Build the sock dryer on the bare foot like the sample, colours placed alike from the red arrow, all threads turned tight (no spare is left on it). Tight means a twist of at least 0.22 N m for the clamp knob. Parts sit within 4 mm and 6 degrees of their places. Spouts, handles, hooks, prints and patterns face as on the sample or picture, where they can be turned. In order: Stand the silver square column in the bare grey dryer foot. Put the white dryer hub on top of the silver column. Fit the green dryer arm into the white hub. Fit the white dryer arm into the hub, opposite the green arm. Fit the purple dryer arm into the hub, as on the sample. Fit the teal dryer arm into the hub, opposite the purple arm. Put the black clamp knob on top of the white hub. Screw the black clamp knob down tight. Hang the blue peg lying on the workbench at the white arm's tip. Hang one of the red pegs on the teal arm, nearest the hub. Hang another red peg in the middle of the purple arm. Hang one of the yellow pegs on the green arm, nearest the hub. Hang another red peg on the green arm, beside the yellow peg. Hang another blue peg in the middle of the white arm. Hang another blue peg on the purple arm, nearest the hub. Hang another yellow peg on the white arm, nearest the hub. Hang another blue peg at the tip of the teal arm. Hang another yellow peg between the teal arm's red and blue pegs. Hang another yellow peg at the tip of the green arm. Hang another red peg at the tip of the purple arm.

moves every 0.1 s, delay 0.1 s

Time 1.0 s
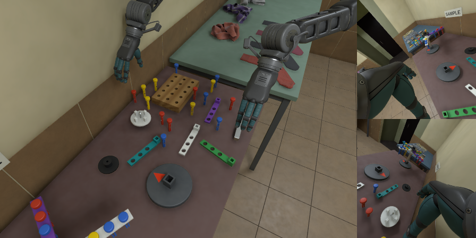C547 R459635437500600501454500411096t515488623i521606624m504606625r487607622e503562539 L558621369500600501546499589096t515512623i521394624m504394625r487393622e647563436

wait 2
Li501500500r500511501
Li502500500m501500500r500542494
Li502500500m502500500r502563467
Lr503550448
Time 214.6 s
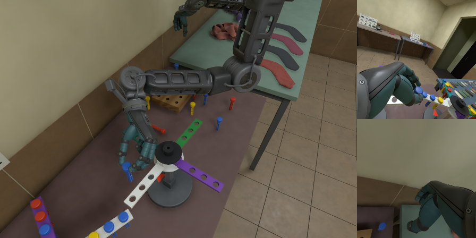C547 R508638532500600500446500584059t515509624i521584625m504584625r488585622e602601551 L475624321455558433417500556019t515470624i523436625m506436625r490457556e562607395

L505508480500511501500
L503507489500506500500
L502503494
L500501498500501500500
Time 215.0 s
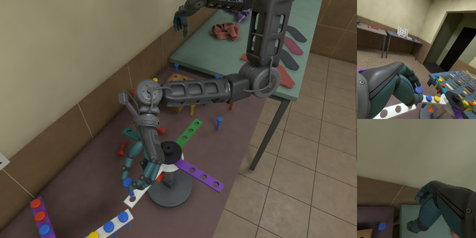C547 R508638532500600500446500584059t515509624i521584625m504584625r488585622e602601551 L477626314445558440426500567019t515470624i523436625m506436625r490457556e568606392

hold
hold
hold
hold
L500503500500497500500
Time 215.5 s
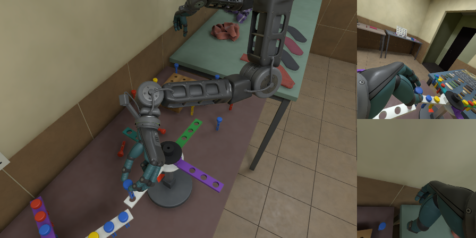C547 R508638532500600500446500584059t515509624i521584625m504584625r488585622e602601551 L477627313445558440426499567019t515470624i523436625m506436625r490457556e568606391

L499505500500496500500
L498508501500497501500
L499510500
L501517500500499500500
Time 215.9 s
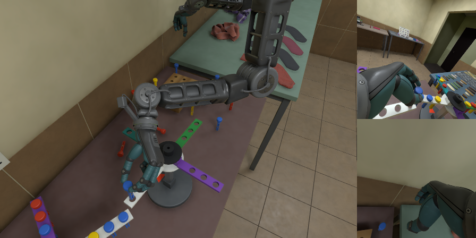C547 R508638532500600500446500584059t515509624i521584625m504584625r488585622e602601551 L476630313447558438423499564019t515470624i523436625m506436625r490457556e566607393

L500523500
L500528501
L500528501e499500500
L500522500
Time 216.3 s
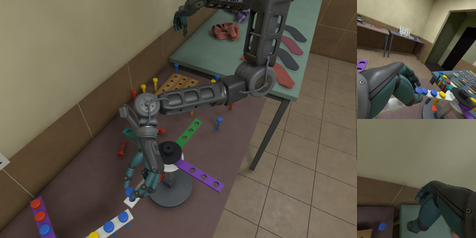C547 R508638532500600500446500584059t515509624i521584625m504584625r488585622e602601551 L477640313448558437423499564019t515470624i523436625m506436625r490457556e565607394

L499515500t500494498i499503499m500502499
L500507500t500498500i500501500m500501500
Lt500501500i500499500m500499500
Lt500503500i500497500m500497500
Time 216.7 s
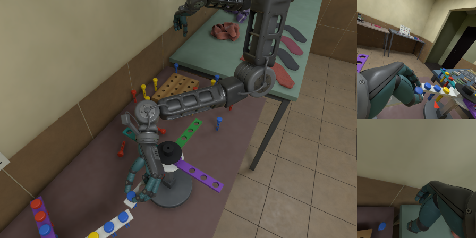C547 R508638532500600500446500584059t515509624i521584625m504584625r488585622e602601551 L477644313448558438423499564021t515471625i523435625m506436625r490457556e565607394

L500500500t500505500i500495500m500495500
Lt500507500i500493500m500493500r500502504
Li500495500r500503506
Li500498500r500503507
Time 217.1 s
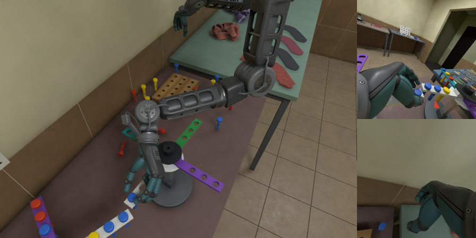C547 R508638532500600500446500584059t515509624i521584625m504584625r488585622e602601551 L477644313448558438423499564034t515478624i523428625m506429625r490459559e565607394

Lr500501506
hold
Lr500499502
hold
Lr500500501
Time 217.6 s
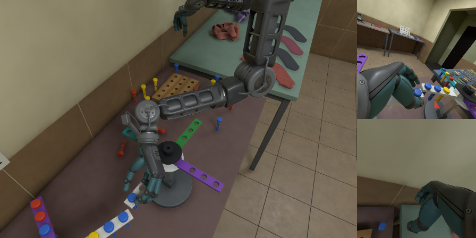C547 R508638532500600500446500584059t515509624i521584625m504584625r488585622e602601551 L477644313448558438423499564036t515479624i523428625m506428625r490460566e565607394

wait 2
L503492507501503499500
L506483514502506498500t500495500i500505500m500505500
L505479520503511496500
L501480520504515495500t500495500i500505500m500505500
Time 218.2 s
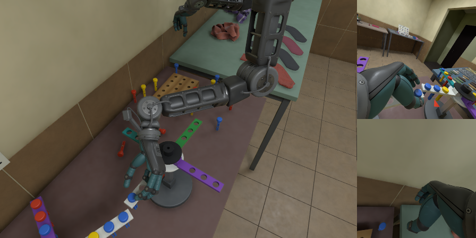C547 R508638532500600500446500584059t515509624i521584625m504584625r488585622e602601551 L478640317445560442427499568031t515477624i523431625m506430625r490460566e571607395

L496483519505518494500i500501500m500501500e524494490
L494486517505518494500t501493498i500503499m500503499r500499498e520492486
L492488517505518493500t500498500i500501500m500501500r500499500
L490489517505518493500t500495499i500503499m500503499r500500499
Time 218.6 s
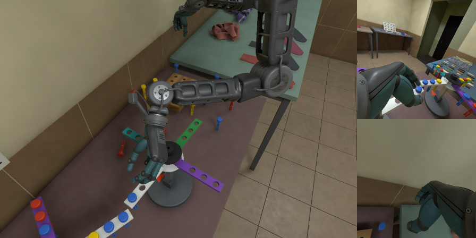C547 R508638532500600500446500584059t515509624i521584625m504584625r488585622e602601551 L476633326439568460445500583021t515470624i523435625m506434625r490459565e579604390

L490491517504518492500t500503501i500498501m500499501r500500501
L489492516503518492500t500502501i500499501m500499501
L489493517503519492500r500500501e506490480
L488494518502519492500t500501500e504490479
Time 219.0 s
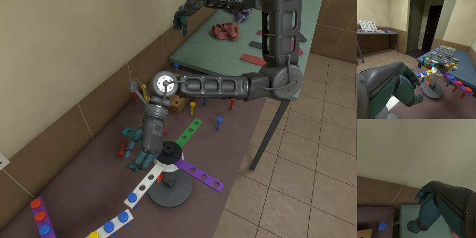C547 R508638532500600500446500584059t515509624i521584625m504584625r488585622e602601551 L472630333439577479467500594023t515472625i523434626m506434626r490459566e582601384

L488495520502518492500e501491480
L486496523502518492500e497492482
L484498525501518492500e494492483
L484500526500518492500e491493484
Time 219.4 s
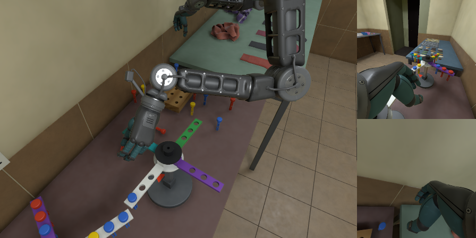C547 R508638532500600500446500584059t515509624i521584625m504584625r488585622e602601551 L467629343445584496492499600023t515472624i523434626m506434626r490459566e581598377

L484502526500518492500e489494484
L484503526499518492500e487494484
L484504525499518491500e486493485
L485505523498518492500e485493485
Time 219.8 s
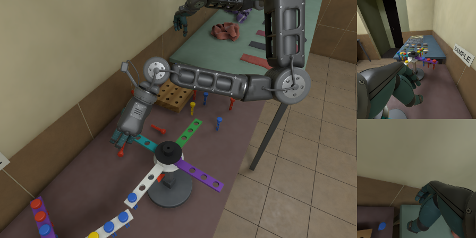C547 R508638532500600500446500584059t515509624i521584625m504584625r488585622e602601551 L460630353456589508517500599023t515472624i523434626m506434626r490459566e577595370

L485506521498518492500e485492486
L487509520497518492500e485493487
L487510519497518492500
L489513518496518493500
